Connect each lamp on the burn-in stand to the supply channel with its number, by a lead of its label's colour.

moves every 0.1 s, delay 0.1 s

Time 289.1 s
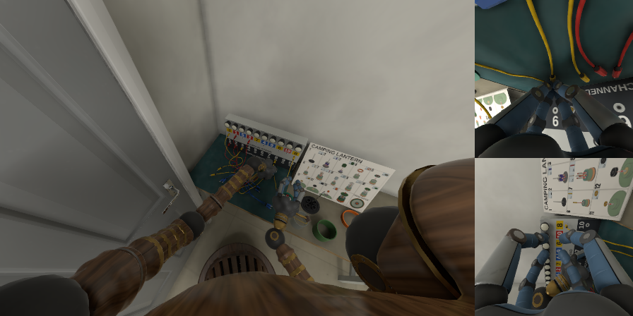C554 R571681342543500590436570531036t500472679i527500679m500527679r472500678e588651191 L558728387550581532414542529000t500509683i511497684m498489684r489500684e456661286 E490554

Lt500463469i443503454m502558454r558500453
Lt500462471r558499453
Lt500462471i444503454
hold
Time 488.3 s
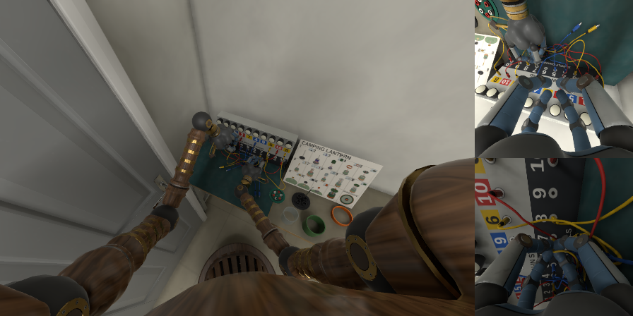C554 R537719406543513589432570523000t500489673i510499672m500508672r491500672e554675256 L493672397540587529418548469020t500520679i519500679m500481679r480500679e430659290 E490554

R504500506t500522484
R505500508
R507499510
R509498512
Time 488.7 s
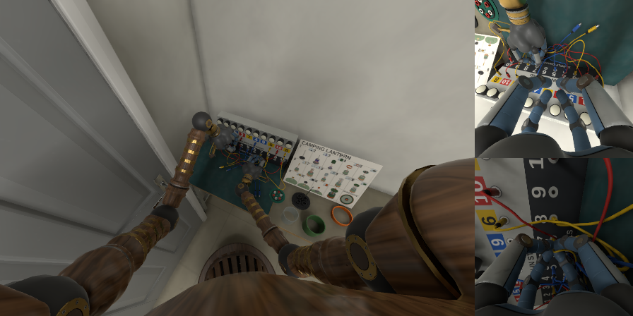C554 R538719408543513589432570522000t500489673i510500672m500509672r491500672e554675259 L493672397540587529418548469020t500520679i519500679m500481679r480500679e431659291 E490554

R510497513
R510497513
hold
hold
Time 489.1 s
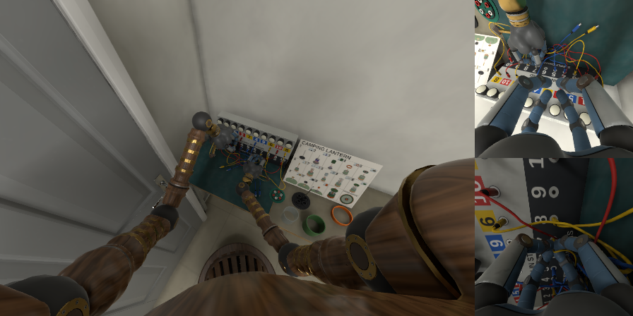C554 R539719410543513589432570522000t500489673i510500672m500509672r491500672e555675260 L493672398540587529418548469020t500520679i519500679m500481679r480500679e431658291 E490554

hold
R504498505
R500499500
R499499499
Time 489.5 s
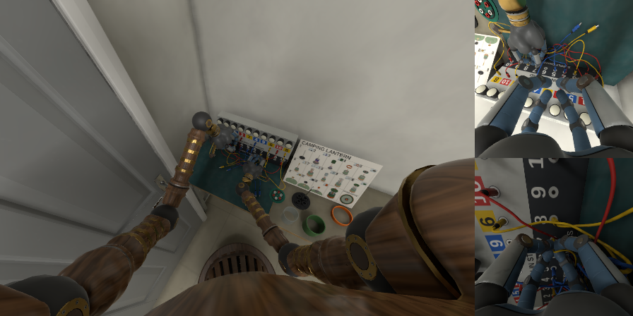C554 R538719409543513589432570522000t500489673i510500672m500509672r491500672e555675259 L493672397540587529418548469020t500520679i519500679m500481679r480500679e431658291 E490554

R499499498r532500473
Rt500514490i476500482m500478483r523500482
Rt500500499i495500498m500497499r504500498
Rt500489505i511500505m500512506r488500505
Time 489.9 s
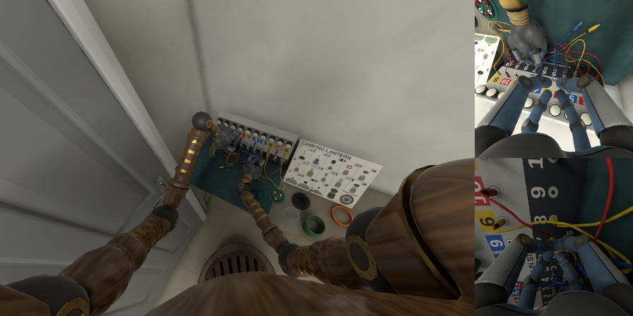C554 R538719408543513589432570523000t500489673i510500673m500509672r491500673e554675258 L493672397540587529418548469020t500520679i519500679m500481679r480500679e430659290 E490554

R499498498t500488506i513500506m500515507r486500506
R498497495t500489505i514500506m500515506r486500506
R496497490t500497502i510501505m500506503r494500503
R493494484i507501503m500501501r499500501
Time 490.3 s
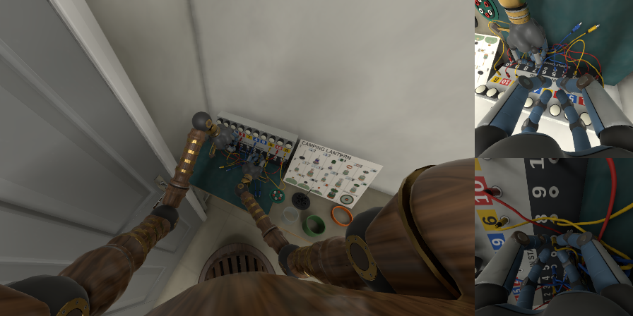C554 R537719407543513589432570522027t500476679i523500679m500523679r477500679e554675258 L493672397540587529418548469020t500520679i519500679m500481679r480500679e430659290 E490554

R490491479i502500501m500499500
R491490480t500501499i497500498
R493491484t500499499i497500498m500501499r499500499
R495491488501500499500
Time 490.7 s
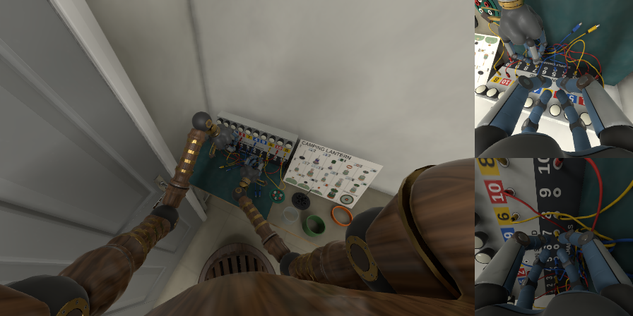C554 R534715399543513589432570522026t500477679i526500680m500523679r477500679e555675251 L493672397540587529418548469020t500520679i519500679m500481679r480500679e430659290 E490554

R497489489t500497500i500500499m500502500r498500500
R496484484502500499500m500502500
R494477477504500499500t500497500i502500500m500503500r497500500
R492471470504500498500e499497473
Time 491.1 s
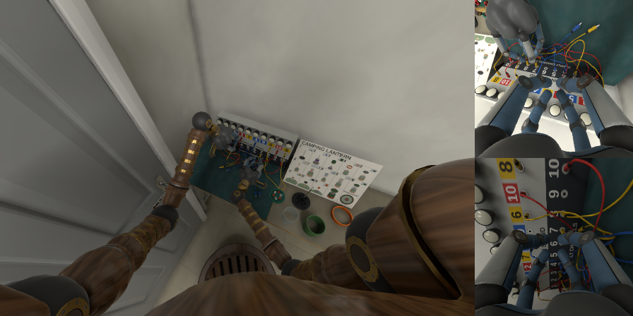C554 R531709393543511590433570523031t500474679i525500679m500525679r475500679e555675245 L493672397540587529418548469020t500520679i519500679m500481679r480500679e430659290 E490554

R491466466505500497500i503500500m500502500r497500500
R492465465505500497500i502500500
R494466465505500498500
R502470465504501498500
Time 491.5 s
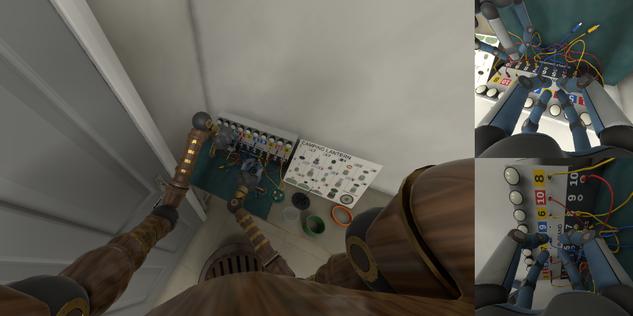C554 R528695379542505590435571527035t500473679i528500679m500527679r472500679e556673232 L493672397540587529418548469020t500520679i519500679m500481679r480500679e430659291 E490554

R510475466504501498500
R520480467
R528485467
R529489471
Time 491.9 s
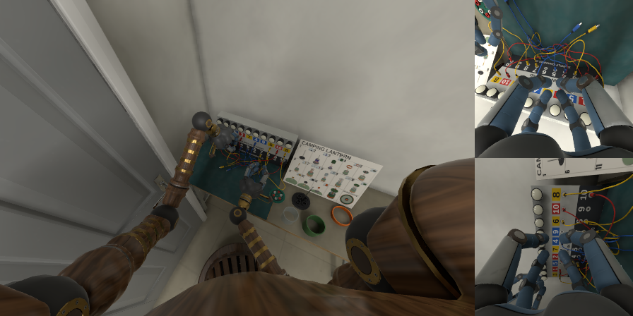C554 R534684364543501590436571530035t500473679i528500679m500527679r472500679e559668216 L493672397540587529418548469020t500520679i519500679m500481679r480500679e430659291 E490554

R527492476
R520495483
R513497489e502493488
R506498495e499497494
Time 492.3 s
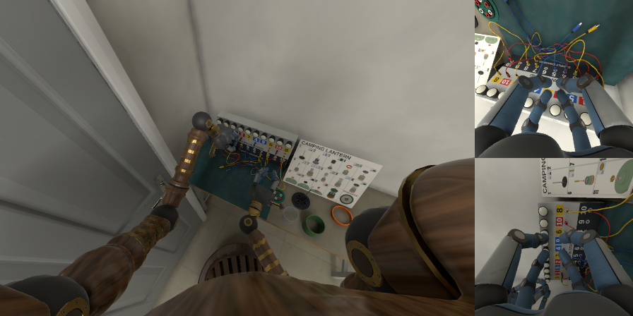C554 R544681355543500590436571530035t500473679i528500679m500527679r472500679e564662203 L493672397540587529418548469020t500520679i519500679m500481679r480500679e430659291 E490554

hold
R500500499501500500500
hold
hold
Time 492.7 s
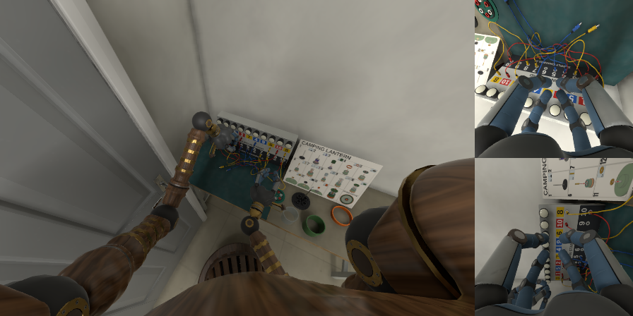C554 R545681354543500590436571530035t500473679i528500679m500527679r472500679e564661201 L493672397540587529418548469020t500520679i519500679m500481679r480500679e430658291 E490554

L505503496499500502500t500502500i502500500m500498500r498500500
L510508492497499504500t500503500i503500500m500497500
L518514487495498507500t500504500i505500500m500496500r496500500
L524520484493497509500t500502500i503500500r498500500
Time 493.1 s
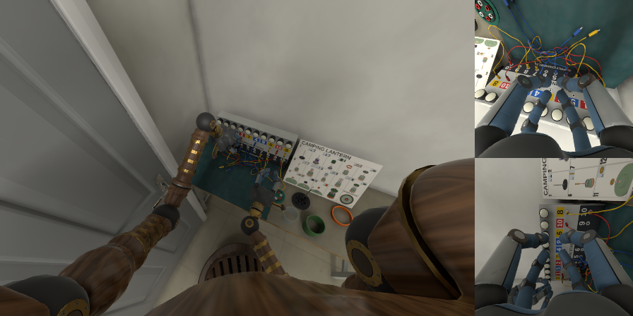C554 R545681354543500590436571531035t500473679i528500679m500527679r472500679e564661201 L496675395536589527417544466024t500522679i521500679m500479679r479500679e432658291 E490554

L530526480491497511500t500503500i504500500m500496500r496500500
L533530478490497513500
R500499499 L531535481490497512500
L527539486491497511500
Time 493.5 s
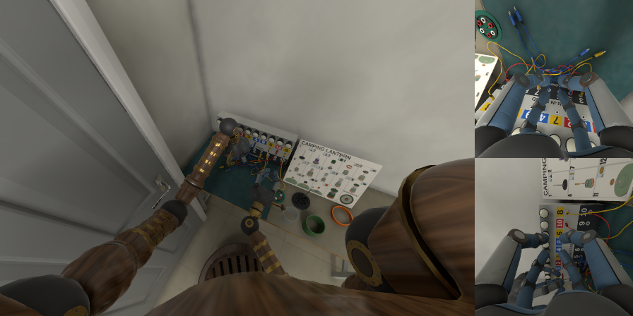C554 R545681354543500590436571531035t500473679i528500679m500527679r472500679e564661201 L508688386519597515412523458031t500525679i525500679m500475679r475500679e439656295 E490554

L523543492493497510500
L518545496494498508500
L513541499495499505500
L510536501496499504500
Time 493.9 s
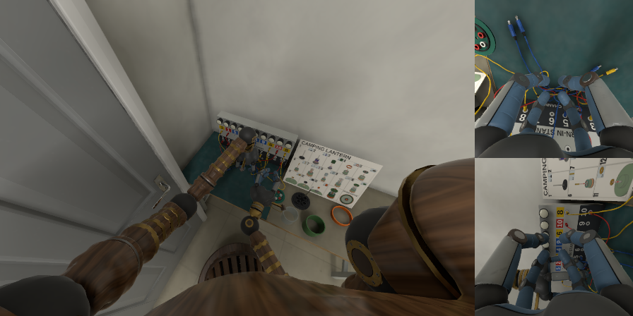C554 R545681354543500590436571531035t500473679i528500679m500527679r472500679e564661201 L517708383504600503412505452032t500526679i526500679m500474679r474500679e448652300 E490554

L507526501498499503500
L504516500499499502500
L501507499
L499501499
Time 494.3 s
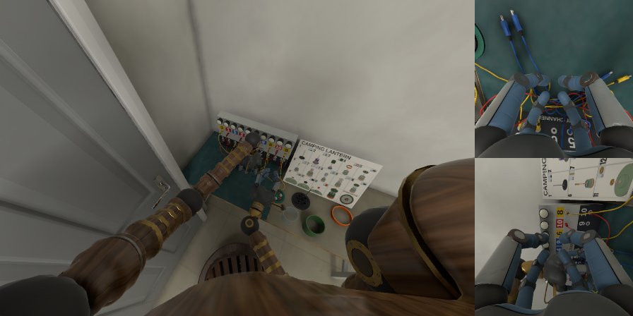C554 R545681354543500590436571531035t500473679i528500679m500527679r472500679e564661201 L520718384499600500413499451032t500526679i526500679m500474679r474500679e454649304 E490554

hold
hold
hold
hold
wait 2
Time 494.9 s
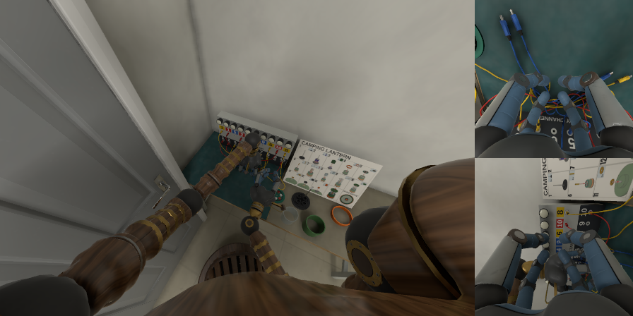C554 R545681354543500590436571531035t500473679i528500679m500527679r472500679e564661201 L520718384500600500413500451032t500526679i526500679m500474679r474500679e454649304 E490554

hold
L499505499
L500512499
L501517499
L501519499
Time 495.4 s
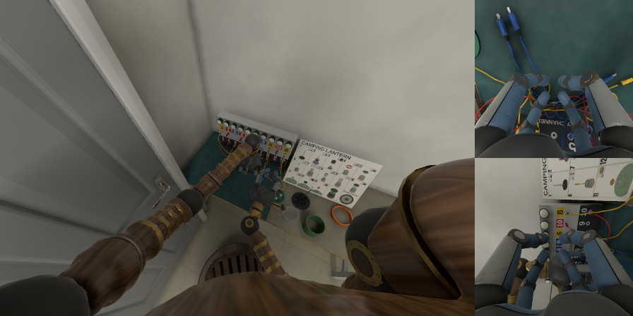C554 R545681354543500590436571531035t500473679i528500679m500527679r472500679e564661201 L520722384500600500413499451032t500526679i526500679m500474679r474500679e454649303 E490554

L501516499
L500513498
L499509499
L498507498
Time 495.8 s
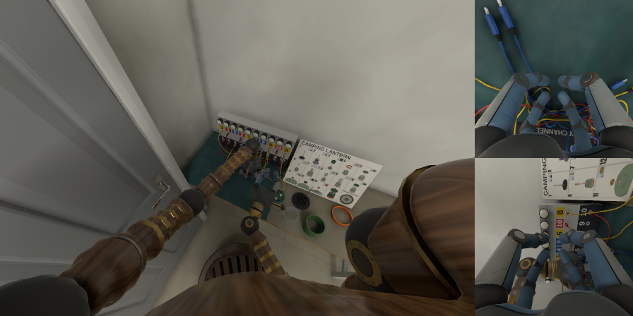C554 R545681354543500590436571531035t500473679i528500679m500527679r472500679e564661201 L520729384499600500413499451032t500526679i526500679m500474679r474500679e456649303 E490554

L495503496
L491501493
L487500491
L485500489
